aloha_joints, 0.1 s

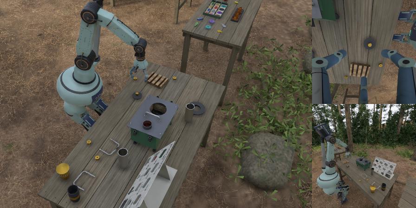R joints -14 -3 120 0 51 -139, 337 95 223, 0 4 -100, -89 45 2, 94, tips 0 -55 147, 48 27 147, -48 27 146. Torso joints 167. Base. Camera 1046 -1326 1575, -27 65 -71, 90 42 5
[-0.248, -0.051, 2.101, -0.005, 0.892, -2.429, 0.66, 0.000, -0.055, 0.147, 0.048, 0.027, 0.147, -0.048, 0.027, 0.146, 0.167, 0.000, 0.000, 0.000]

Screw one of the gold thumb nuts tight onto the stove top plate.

[-0.420, -0.071, 2.174, -0.058, 0.849, -2.408, 0.66, 0.000, -0.055, 0.147, 0.048, 0.027, 0.147, -0.048, 0.027, 0.147, 0.167, 0.000, 0.000, 0.000]
